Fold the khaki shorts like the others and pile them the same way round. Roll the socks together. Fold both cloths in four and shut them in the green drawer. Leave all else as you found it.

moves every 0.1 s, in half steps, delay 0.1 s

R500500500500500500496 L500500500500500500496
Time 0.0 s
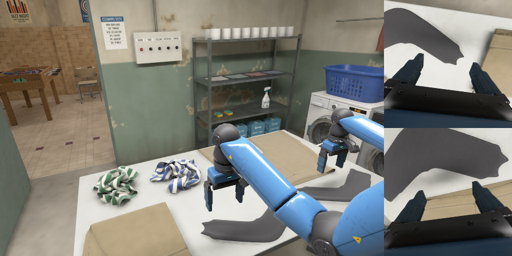C522 R642637456500600500406500466094e673583382 L521623390500600500406500466094e566590330

R502496502500504500500 L514500502502504500500
R503490507500510500493 L537498509508508501493
R504484511500514500500 L559498513509510504500
R505482515500514500496 L571498515509512504489
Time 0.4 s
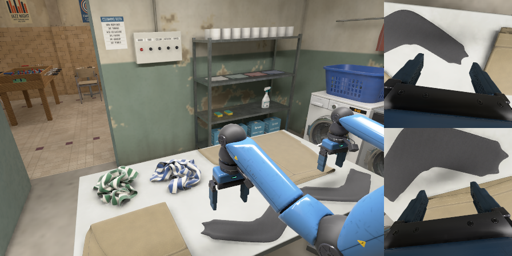C522 R642635457500600500404500471087e672582383 L526623392499600504405500470089e569591328

R507480518500514500500 L578498516510512502500
R507478518500514500497 L582498517510512502496
R505478517500514500500 L580498516510512502500
R503480517500514500496 L579498514510512502497
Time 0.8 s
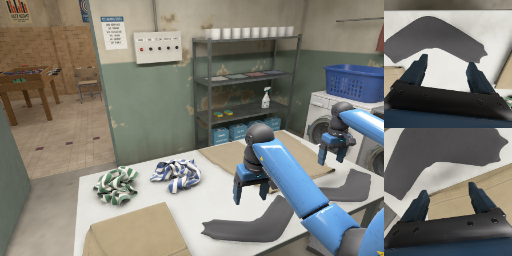C522 R644631461500600500402500482080e672580386 L544623395497599511402500479079e577595323

R503480515500512500500 L580500508508512499500
R505480515500512500497 L581498504506514499497
R505480515500514500500 L585498501504516499500
R505480517500514500497 L590498498504516499497
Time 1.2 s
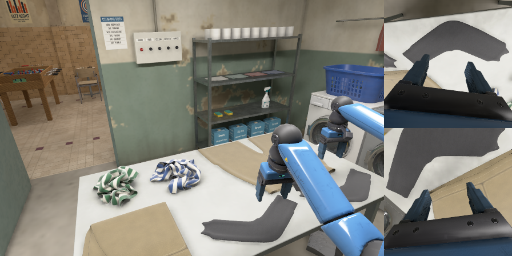C522 R645627464500600500400500492073e672577390 L562622397498598517401500489073e584597318

R507478519500514500500 L590498496504514499500
R507478518500514500497 L589500493502514498496
R503478515500512500500 L587500491502514498500
R503482515500512500496 L583498490504516499497
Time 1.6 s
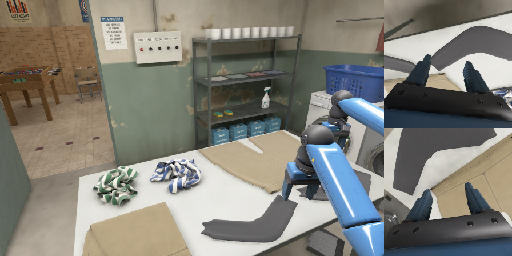C522 R646622469500600500400500503067e672573393 L582622396500598520400500501066e589599313

R503482515500514500500 L577498491504516499500
R504482513502514500497 L569500490504514499497
R505488509500512500500 L558498492504514499500
R503490509500512500500 L545498496502516500500
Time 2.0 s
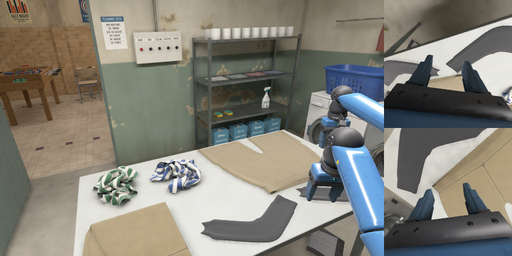C522 R647618471500600500401500513060e672570396 L599622394503597523401500512060e592599309

R501492506500510500500 L529500497502512500500
L513500498
hold
hold
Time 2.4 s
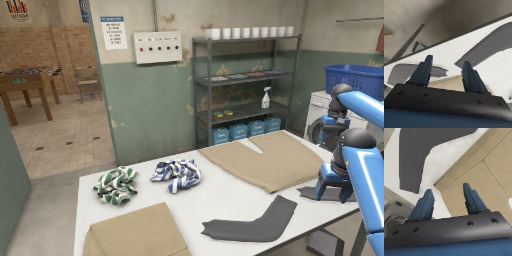C522 R647617473500600500402500519060e672569397 L604622393504597524402499519060e593600308

hold
B500502499
B499506498
B498511498
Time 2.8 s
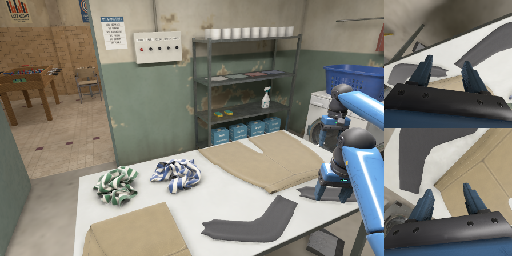C522 R647617472500600500402500519060e672569397 L604622393504597524402500519060e593600308

B497515497
B497519495
B496522494
B495526493
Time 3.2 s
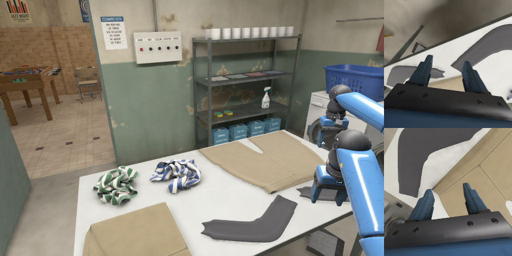C522 R643617469500600500402500520060e667569394 L599622390504597524402500520060e587600305

B495529493
B495533492
B494537491
B493540489
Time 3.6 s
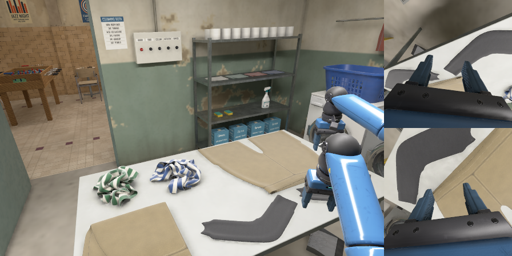C522 R635617462500600500403500522060e658569387 L589622385505597524403499522060e576600300

B493542489
B493545489
B492549488
B491551487
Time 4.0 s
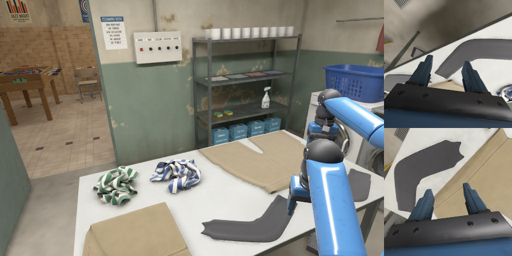C522 R623617453500600500403500526060e644569377 L574622377506597523403500526060e559600293

B491553486
B491554486
B491556486
B491558485
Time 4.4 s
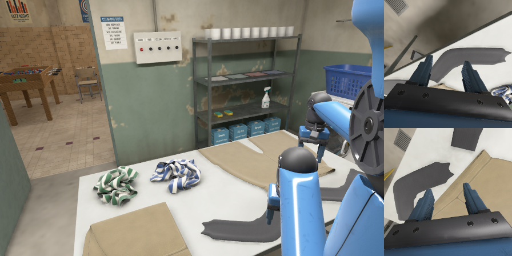C522 R608617442500600500405500530060e627569366 L557622368507597523405500530060e539600286

B491559485
B490560485
B490560485
B490560484
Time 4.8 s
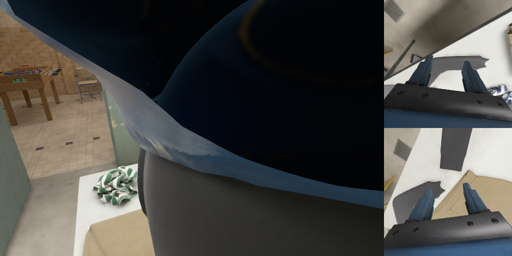C522 R591617431500600500406500534060e606569354 L536622360508597523406500534060e515600278

B490560484
B490560485
B491560485
B491559485
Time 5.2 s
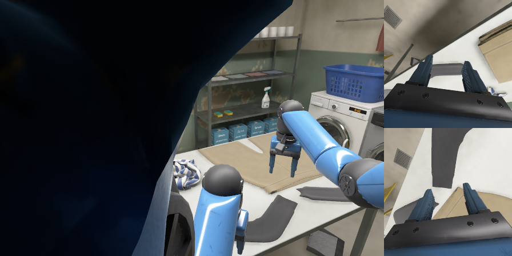C522 R574617421500600500408500539060e585569343 L516622352509597522408500539060e490600272

B490558485
B490556486
B491555486
B492553486
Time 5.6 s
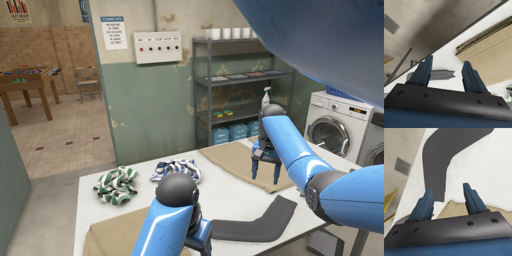C522 R557617412500600500410500543060e564569334 L495622346510597522410500543060e466600267

B492551487
B492548488
B492545489
B493543489
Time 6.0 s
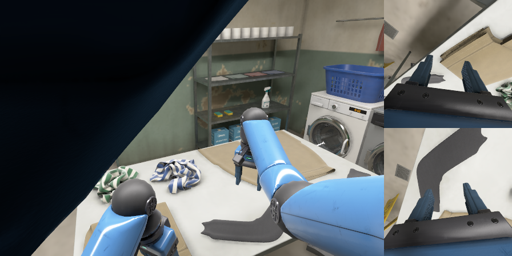C522 R541617404500600500411500547060e545569326 L477622341511597522412500547060e444600263

B493540490
B494537490
R502500500 B494533491
B495530493
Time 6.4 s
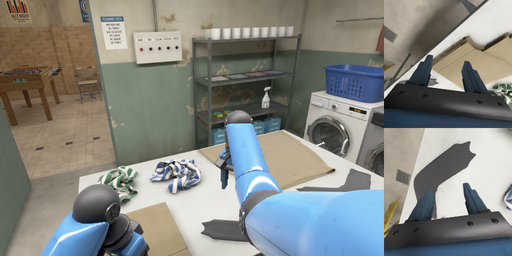C522 R529617399500600500413500549060e530569321 L463622338512597521413500549060e427600261

B496526494
B496522494
B497518495
B498515496
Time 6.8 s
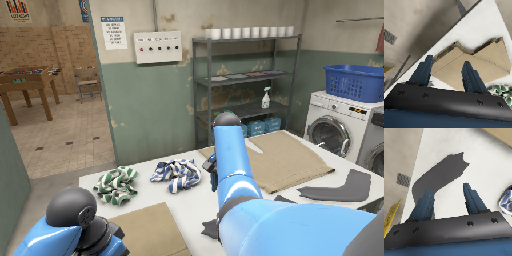C522 R522617396500600500414500551060e520569317 L454622336512597521414500551060e416600260

B498511497
B498506498
hold
B500503498
